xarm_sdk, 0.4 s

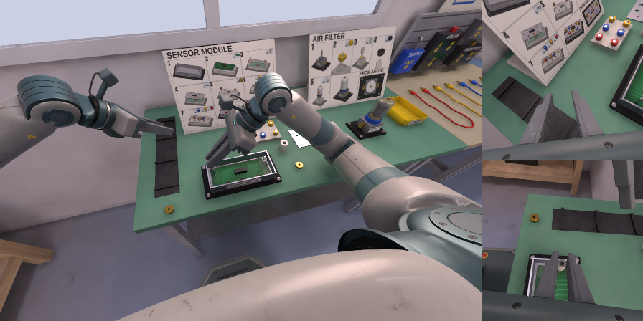R 454 -20 951, 6 63 -78, 99 -11 -1, 15. L 590 101 988, 42 -51 -75, -77 -64 1, 34. Camera 126 -20 1372, 57 -17 -80, -28 -96 0
right.set_servo_cartesian([454.4, -20.5, 951.4, -179.4, -39.1, 83.5])
right.set_gripper_position(98)
left.set_servo_cartesian([589.7, 100.6, 988.1, 179.6, -41.2, -49.9])
left.set_gripper_position(224)

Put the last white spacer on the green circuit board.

right.set_servo_cartesian([454.5, -20.0, 927.0, -179.4, -39.1, 83.5])
right.set_gripper_position(0)
left.set_servo_cartesian([589.7, 100.6, 988.2, 179.6, -41.1, -50.0])
